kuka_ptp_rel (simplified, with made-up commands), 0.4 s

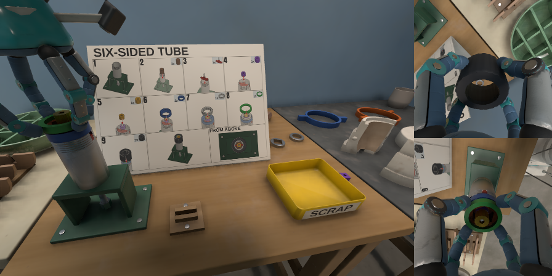R joints 104 8 -87 71 -75 78 123, 409 99 200, 0 0 -100, -74 67 0, 48, tips 0 -30 123, 31 0 123, 0 31 123, -31 0 123. L joints 92 39 -68 55 -88 100 123, 593 221 292, 0 0 -100, 3 100 0, 51, tips 0 31 122, 32 0 122, 0 -33 122, -32 0 122. Torso joints 480. Base. Head -16 32. Camera 163 -25 295, 81 -23 -53, -28 -96 0

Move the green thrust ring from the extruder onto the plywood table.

R: PTP_REL {A1 -0.01, A2 -0.03, A3 0.00, A4 -0.07, A5 0.01, A6 0.01, A7 -0.05}
R: GRIP(28.8)
R: SET_thumb({thumb_x 0.0, thumb_y 13.4, thumb_z -3.5})
R: SET_index({index_x -17.2, index_y 0.0, index_z -4.6})
R: SET_middle({middle_x 0.0, middle_y -17.8, middle_z -4.6})
R: SET_ring({ring_x 17.2, ring_y 0.0, ring_z -4.6})
L: PTP_REL {A1 0.00, A2 -0.03, A3 -0.01, A4 -0.08, A5 -0.01, A6 -0.01, A7 -0.06}
L: GRIP(36.4)
